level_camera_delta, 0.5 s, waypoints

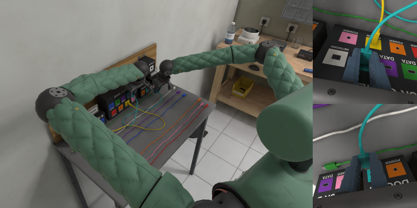R 25 816 1075, -25 94 23, -68 0 -74, 16. L -121 771 973, -27 94 22, -63 0 -78, 16. Camera 875, 2 65 76, 100 -3 0

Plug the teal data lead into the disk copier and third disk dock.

R487513506500492501484 L499500501501500500484
